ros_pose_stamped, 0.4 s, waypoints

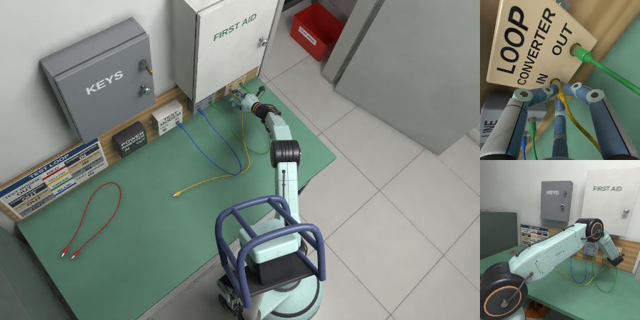R 715 -344 133, 93 5 -37, -37 -1 -93, 9, tips 0 -11 145, 10 7 146, -12 8 145. Base. Camera -69 494 1677, 28 -37 -89, -61 -78 13
pose: {position: {x: 0.7152, y: -0.3441, z: 0.1326}, orientation: {x: -0.599, y: 0.571, z: -0.386, w: 0.408}}
gripper: {position: 0.0090}
thumb: {thumb_x: 0.0000, thumb_y: -0.0108, thumb_z: 0.1453}
index: {index_x: 0.0100, index_y: 0.0071, index_z: 0.1460}
middle: {middle_x: -0.0123, middle_y: 0.0076, middle_z: 0.1454}
base: {forward: 0.0000, left: 0.0000, turn_left: 0.000}

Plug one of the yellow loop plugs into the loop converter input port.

pose: {position: {x: 0.7256, y: -0.3432, z: 0.1301}, orientation: {x: -0.599, y: 0.571, z: -0.386, w: 0.408}}
gripper: {position: 0.0204}
thumb: {thumb_x: 0.0000, thumb_y: 0.0112, thumb_z: 0.1313}
index: {index_x: -0.0200, index_y: -0.0119, index_z: 0.1200}
middle: {middle_x: 0.0177, middle_y: -0.0104, middle_z: 0.1214}
base: {forward: 0.0002, left: -0.0001, turn_left: 0.000}
